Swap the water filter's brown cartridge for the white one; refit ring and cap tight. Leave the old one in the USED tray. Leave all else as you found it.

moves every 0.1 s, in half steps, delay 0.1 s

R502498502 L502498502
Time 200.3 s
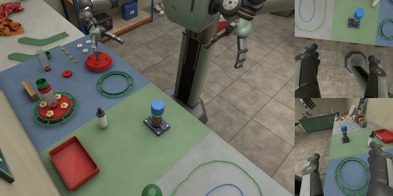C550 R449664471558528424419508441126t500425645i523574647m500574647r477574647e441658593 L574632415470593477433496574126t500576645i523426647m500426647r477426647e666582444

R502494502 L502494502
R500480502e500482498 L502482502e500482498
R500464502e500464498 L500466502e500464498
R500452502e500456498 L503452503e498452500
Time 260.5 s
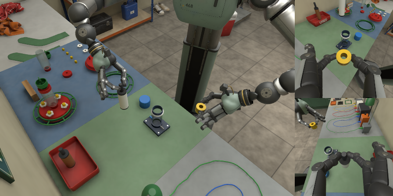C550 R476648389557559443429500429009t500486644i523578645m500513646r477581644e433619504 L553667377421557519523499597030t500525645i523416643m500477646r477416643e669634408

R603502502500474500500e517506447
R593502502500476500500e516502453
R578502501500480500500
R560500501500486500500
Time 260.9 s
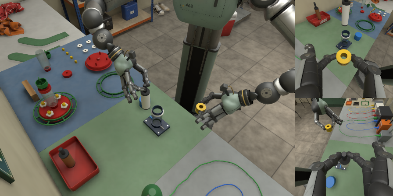C550 R499650389567559455444500417009t500486644i523578645m500513646r477581644e436621494 L553667377421557519523499597030t500525645i523416643m500477646r477416643e669634408

R544500503500490498500
R523498503500494498500
R507498503
hold
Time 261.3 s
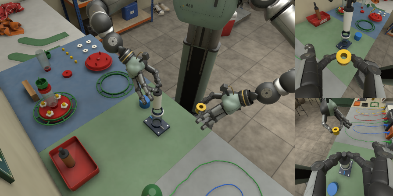C550 R509650389571559461452501412009t500486644i523578645m500513646r477581644e439622488 L553667377420557519523499597030t500525645i523416643m500477646r477416643e669634408

hold
hold
hold
R499498504
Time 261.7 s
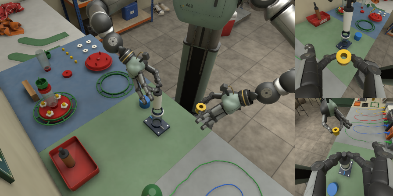C550 R509650389571559461452501412009t500486644i523578645m500513646r477581644e439622488 L553667377420557519523499597030t500525645i523416643m500477646r477416643e669634408

hold
R499498504
hold
hold
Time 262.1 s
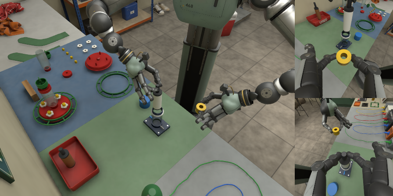C550 R509650389571559461452501412009t500486644i523578645m500513646r477581644e439623488 L553667377420557519523499597030t500525645i523416643m500477646r477416643e669634408

R502498502
R504498499
R504502499
R502508502
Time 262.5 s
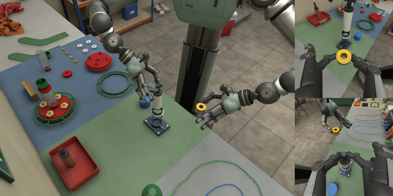C550 R509650389571559461452501412009t500486644i523578645m500513646r477581644e439623488 L553667377420557519523499597030t500525645i523416643m500477646r477416643e669634408

R500520502
R498530502
R501540504
R501548504
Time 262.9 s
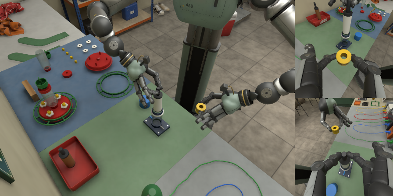C550 R509655388571559461452501412009t500486644i523578645m500513646r477581644e439625488 L553667377420557519523499597030t500525645i523416643m500477646r477416643e669634408

R501558504
R499568504
R499568504
R501560504
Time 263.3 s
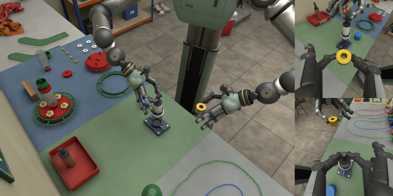C550 R509668389571559462452501412009t500486644i523578645m500513646r477581644e441630490 L553667377420557519523499597030t500525645i523416643m500477646r477416643e669634408

R501550504
R501538504498500502500
R498526502e503504497
R498518502e501500496
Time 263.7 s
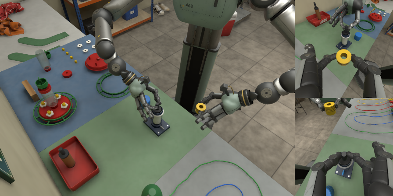C550 R510679389571559461452500412009t500486644i523578645m500513646r477581644e443635491 L553667377420557519523499597030t500525645i523416643m500477646r477416643e669634408

R498508502
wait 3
Rt500514494i500499500m500481491r500498500
Rt500499502i500498500m500494499r500497501
Rt500470508i500497501m500521507r500496501
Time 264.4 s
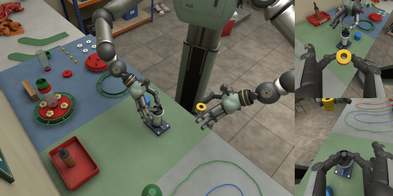C550 R510682389571559461452500412009t500486644i523577645m500513646r477579645e443635491 L553667377420557519523499597030t500525645i523416643m500477646r477416643e669634408

Rt500449504i500497501m500548505r500496502
Rt500446499m500551501r500496502
R503498503t500460494m500536496
Rt500477494m500521495
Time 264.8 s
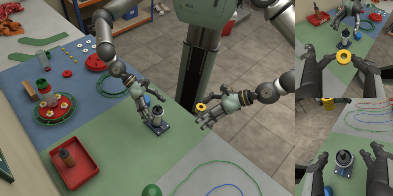C550 R509682389571559461452500412099t500441650i523575646m500557652r477575646e443635491 L553667377421557520523499597030t500525645i523416643m500477646r477416643e669634408

Rt500491497m500513496
Rt500494498
R488484509t500500499i500495501m500499499r500496500
R466460522t500504499i500492501m500494500r500493500
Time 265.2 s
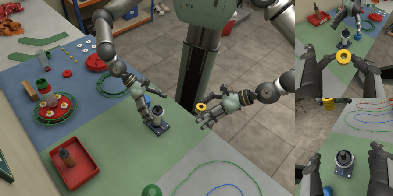C550 R509682389571559461452500412126t500426646i523574646m500573647r477574647e443635491 L553667377420557519523499597030t500525645i523416643m500477646r477416643e669634408

R454448535488486513500t500509499i500489500m500490499r500491499
R456456544471464535500t500510499i500489499m500490499r500490499
R467478548458446552500t500509499i500490499m500490499r500490499 L487498507
R481496543456436559500t500508500i500490500m500490500r500490500 L468500511
